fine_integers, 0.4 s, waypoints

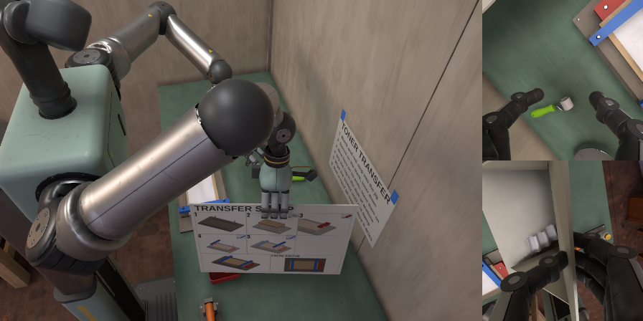R 466 -99 360, -7 -26 -96, -25 -93 27, 0, tips 0 -1 142, 23 13 146, 0 14 146, -23 14 146. L 438 214 214, 15 -27 -95, -67 68 -30, 52, tips 0 41 145, 23 -102 130, 0 -29 146, -23 -102 130. Base. Camera 300 -576 1108, 12 66 -74, 98 -20 -2
46605,-9856,35998,28490,-3792,-495,0,0,-72,14177,2303,1295,14589,0,1377,14572,-2303,1433,14577,43765,21440,21419,-11432,28495,-4869,5229,0,4057,14522,2303,-10194,12955,0,-2942,14605,-2303,-10222,12951,0,0,0

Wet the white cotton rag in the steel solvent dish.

44499,-9327,36209,28688,513,82,0,0,1479,13332,2303,-262,13909,0,-8,13972,-2303,-20,13913,41803,16199,21881,-17493,29034,-3693,5331,0,3710,14521,2303,-10236,12891,0,-3567,14681,-2303,-10262,12989,15,34,1
